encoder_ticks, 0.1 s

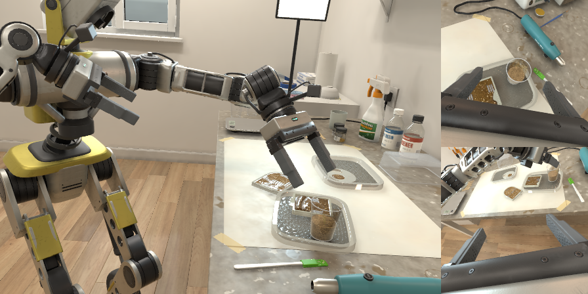R joints 61 36 -32 136 -101 79 29, 354 -20 217, 35 78 -52, 87 -48 -13, 110. L joints 81 38 -69 87 -131 73 47, 647 203 120, 71 0 -71, 0 -100 0, 110. Torso joints 256. Camera 948 -366 381, -66 67 -34, 70 71 6
2747,2457,1680,3601,898,2951,2381,110,2968,2483,1264,3039,562,2882,2587,110,256

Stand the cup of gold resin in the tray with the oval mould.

2747,2457,1680,3600,898,2951,2381,110,2959,2478,1261,3028,555,2870,2586,107,256
